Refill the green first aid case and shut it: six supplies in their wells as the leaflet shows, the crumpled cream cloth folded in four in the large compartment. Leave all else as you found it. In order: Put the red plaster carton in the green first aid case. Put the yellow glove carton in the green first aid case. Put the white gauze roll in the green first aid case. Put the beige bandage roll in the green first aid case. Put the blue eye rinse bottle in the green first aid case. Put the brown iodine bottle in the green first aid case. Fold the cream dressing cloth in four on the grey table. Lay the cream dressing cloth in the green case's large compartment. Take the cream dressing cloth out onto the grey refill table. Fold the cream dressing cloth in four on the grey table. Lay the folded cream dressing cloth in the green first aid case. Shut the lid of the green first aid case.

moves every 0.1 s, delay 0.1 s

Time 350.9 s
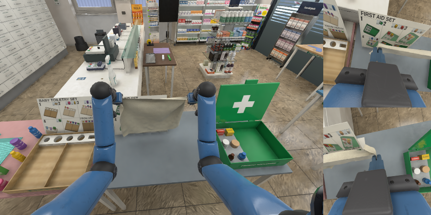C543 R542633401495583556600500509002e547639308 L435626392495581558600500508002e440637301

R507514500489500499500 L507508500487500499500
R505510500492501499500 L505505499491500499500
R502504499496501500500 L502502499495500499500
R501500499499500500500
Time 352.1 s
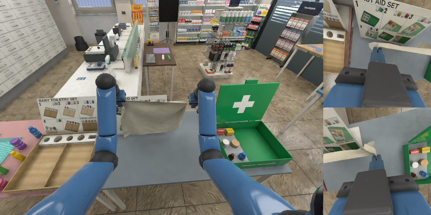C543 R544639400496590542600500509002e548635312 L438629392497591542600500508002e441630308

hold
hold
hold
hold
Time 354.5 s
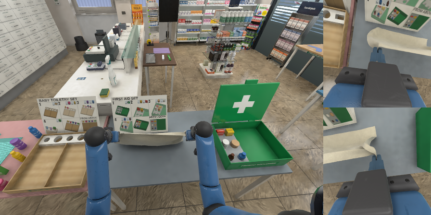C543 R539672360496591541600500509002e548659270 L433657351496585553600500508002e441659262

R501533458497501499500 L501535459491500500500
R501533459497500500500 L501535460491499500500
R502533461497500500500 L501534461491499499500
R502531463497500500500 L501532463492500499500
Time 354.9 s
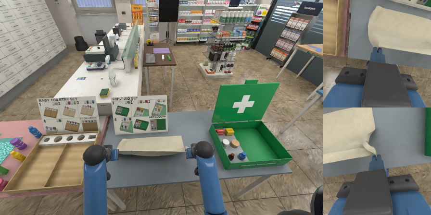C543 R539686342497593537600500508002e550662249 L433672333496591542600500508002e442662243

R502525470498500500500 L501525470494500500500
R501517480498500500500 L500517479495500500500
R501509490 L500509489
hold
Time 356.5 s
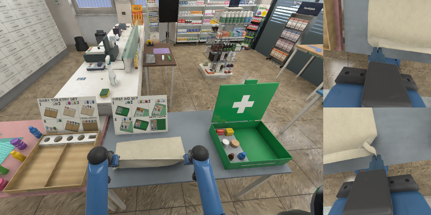C543 R537698341498597524600500508002e550662247 L431687332499597524600500508002e442662243

R491509538491501499500 L489519541491500500500
R492508532494500500500 L491517533494500500500
R494508526496500500500 L493515527496500500500
R496509523498501500500 L494515524498500500500
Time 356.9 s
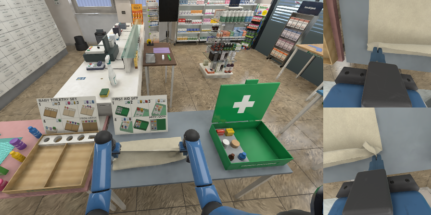C543 R534702356499599511600500508002e547659269 L427696348500599511600500507002e439658263

R496509522499501500500 L494515523499500500500
R495510522499500500500 L495516523
R495512522 L495517523500500500500
R495512522 L495518523
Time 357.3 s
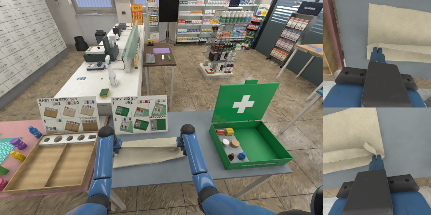C543 R531707366499600509600500507002e545655281 L424703359500600509600500507002e437654274

R495512521500501500500 L495518522
R496512521 L495517522
R496512521 L495517521
R496510519 L495515519
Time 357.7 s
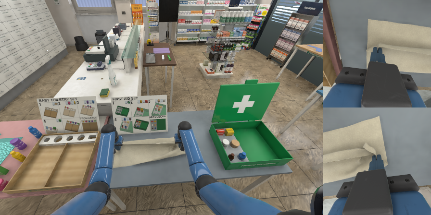C543 R529713376499600508600500506002e543650291 L422711369500600508600500506002e435649284

R496508515 L496513516
R498505508 L498507509500500501500
R500501502
hold
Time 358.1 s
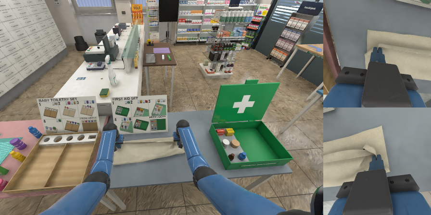C543 R528716381499600508600500506002e542646298 L421716374499600508600500506002e434644291

L500499499
hold
hold
hold
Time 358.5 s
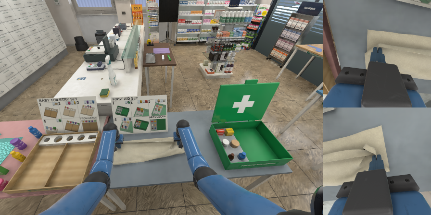C543 R528716381499600509600500506002e542646298 L421716375499600509600500506002e434644292

R500500500 L499500500
hold
hold
hold
R500491491500502500500 L500498499500501500500
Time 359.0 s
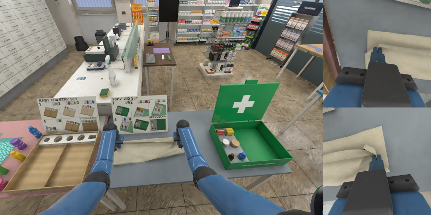C543 R528716381499600508600500506002e542646298 L420716375499600508600500506002e434644292

R499481481500503500500 L501497498500502500500
R499474471500503500500 L501495497500503500500
R498471463500504500500 L502494496500504500500
R497474458500505500500 L502495496500505500500
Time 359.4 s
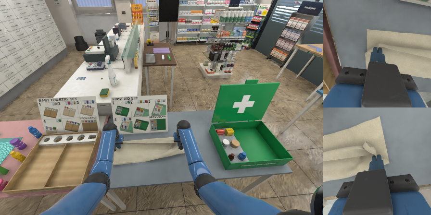C543 R528709374499600509600501503002e542651290 L421715374500600508600500503002e434645291

R497481458500505499500 L502497498500505500500
R498497471499504499500 L501501501500504500500
R499513488499504500500 L500503504500503500500
R501522507 L499505505
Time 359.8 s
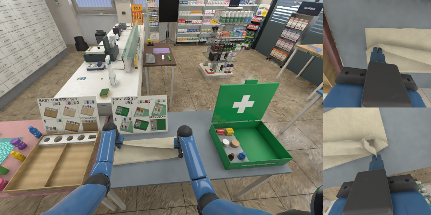C543 R527701358500600510600500497002e544657276 L421713374500600509600500496002e434645291

R502524519 L498505506
R502522520 L498506505
R501520516 L498506504
R500517513 L498505502
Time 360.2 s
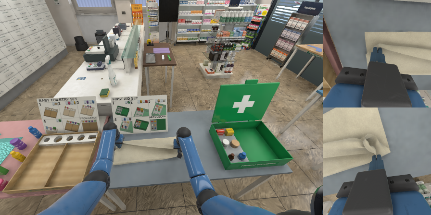C543 R527711363500600508600500494002e543655280 L421716375501600508600500495002e433643293

R500515510 L498503502
R500508506 L499502501
hold
R500500500
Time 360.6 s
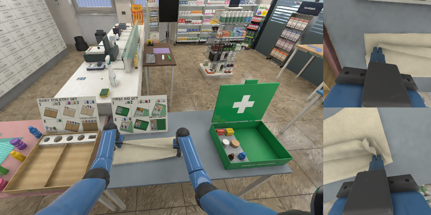C543 R527718368500600509600500494002e542654285 L420718377501600508600500495002e433642295

hold
hold
hold
R501492506
R502485513
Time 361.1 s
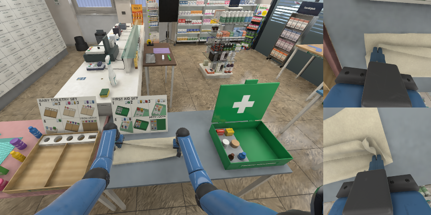C543 R527718368500600509600500494002e542654285 L420718377501600508600500495002e433642295

R502484520
R503488522500500500523 L499501500500500500518
R506493518 L495501500
R509497511500500500540 L492501500500500500538
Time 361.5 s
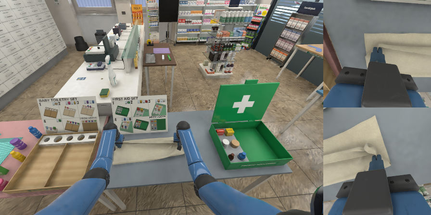C543 R528711377500600509600501495002e542650292 L420718377501600508600500494002e433642295

R511499508500500500540 L490500499
R512500506500500500529 L491500499
R507500504 L494500500
R502498501500500500520 L498498500501500500540
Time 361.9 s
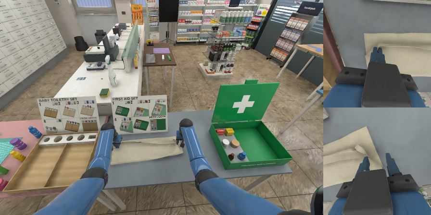C543 R533711380500600509600501495050e543648296 L416718376501600508600500495010e431641295

R501488499 L500487500501500500540
R502477498 L500474500500500500539
R503468497 L500463499
R503464496 L500459499
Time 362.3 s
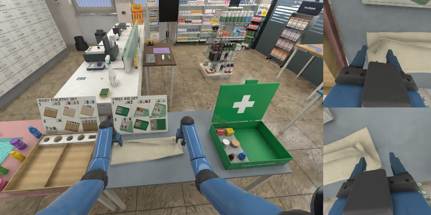C543 R534704379500600509600501495070e544648295 L416710376501600509600500494067e431643293

R502469497 L500466500
R501479498 L500476500
R501489499 L500487500
hold
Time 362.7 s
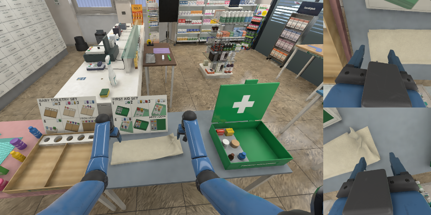C543 R534693379500600509600501495070e544648295 L416697376501600509600500495070e432643293

hold
hold
hold
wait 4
R496501498 L503499500500505501500
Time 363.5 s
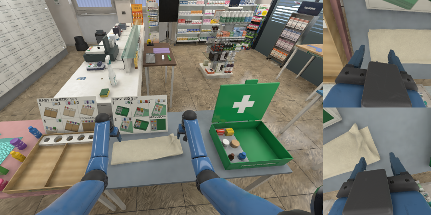C543 R535692378500600509600501495070e544648295 L416697376501600509600500495070e431643293

R491502497499499500500 L506500501499510501500
R487502496 L508500501499514501500
R485503495499499500500 L509500502499517501500
R484504494498498500500 L510501502498518501500
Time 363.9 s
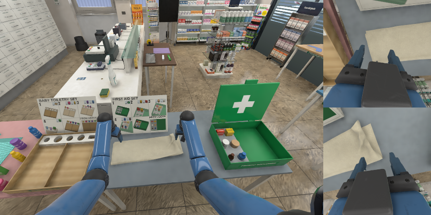C543 R530693377500600508600500496070e543648295 L419697377501600508598501478070e432643294

R484503494498498500500 L510501502498518500500
R484503494 L510501502499518500500
R484503494498499500500 L510500502499518501500
R484503494498498500500 L510500502499518501500
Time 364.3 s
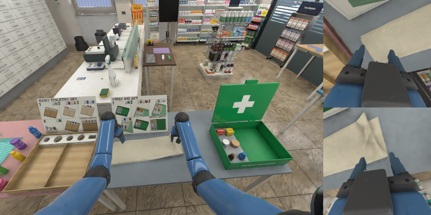C543 R523695374500600505600500498070e540648294 L423697378502600505588501452070e434641296

R485503495499498500500 L509500502498518501500
R485503495499498500500 L509501502498518501500
R484503494 L510501502499518501500
R484503494499499500500 L510501502500518501500
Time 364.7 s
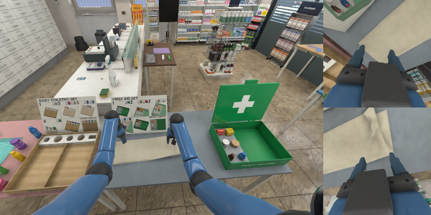C543 R516696372500600503600500501070e538648294 L427698379501600502571501430070e435639298

R484503494498498500500 L510500502500518500500
R484502495 L510500502499518500500
R484501495499499501500 L510501502499518501500
R485502494499498501500 L510501502499518501500
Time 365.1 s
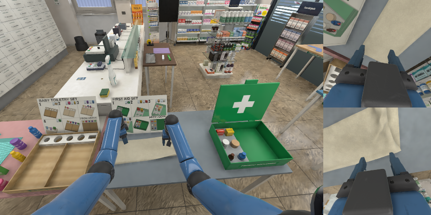C543 R509698370500600501600500503070e535648294 L432698380500600501549500413070e437638300

R484502494500498500500 L511501502500518500500
R484502494500499500500 L511501502500518500500
R485501494500499500500 L511501502500518500500
R485501495500498500500 L510500502500518500500
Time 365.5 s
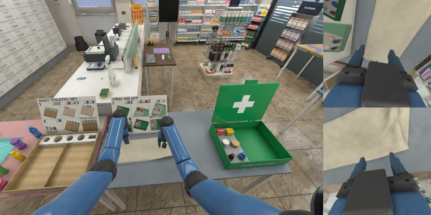C543 R502699367500600500600500505070e532648293 L436699381500600500523500403070e440637301

R484502495 L510501502500518500500
R484502494500499500500 L511502503500518500500
R486501494501498500500 L511502503500518500500
R486501495 L511501502500518500500
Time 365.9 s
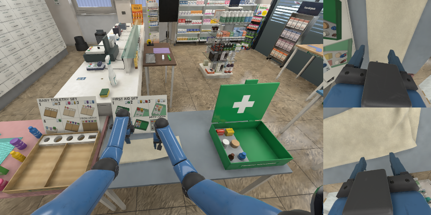C543 R496700365500600501600500507070e529647292 L441700382500600500495500400070e442636302

R486502495502499501500 L511501502500518500500
R486502495503499501500 L512501502501518500500
R488503495504498501500 L512502502501518501500
R488502496505498501500 L512502503501518501500
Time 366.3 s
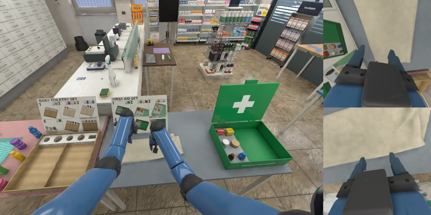C543 R489701363499600504600500509070e528648290 L446700383500600501467500405070e444635303

R488502496506499501500 L512502503501518500500
R489503496507499501500 L512503502501518500500
R489503496507499501500 L512503502501518501500
R490503496508499501500 L513502503501518501500
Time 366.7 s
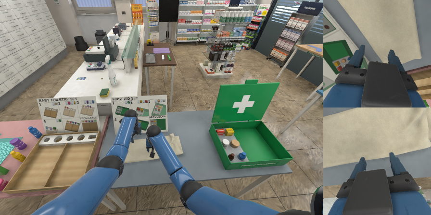C543 R484702361498599514599501512070e527650286 L451702384499600502443501418070e446634304

R490503497509499501500 L513503503501518501500
R492504497510499501500 L513503503501518501500
R491503497511499501500 L514503503501518501500
R492504497511500501500 L514503503502518501500
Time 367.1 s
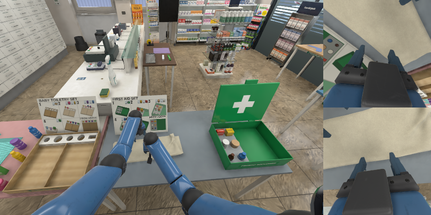C543 R480704360496596527599500513070e528653279 L457703386498600503422501437070e449633305

R492503497511499502500 L514503503502518501500
R492503497511499502500 L514504502501518501500
R492503496512499502500 L514503503501518501500
R492504497512499501500 L513503503501517500500
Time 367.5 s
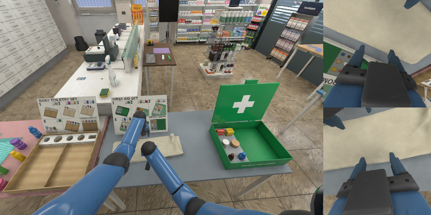C543 R477705359493590543599500514070e530656272 L463705387498600506408500461070e452632306

R493503497510500501500 L513503503502516500500
R494502498508500501500 L510503502502513501500
R496501498506499501500 L507502501501509501500
L503500501500505500500
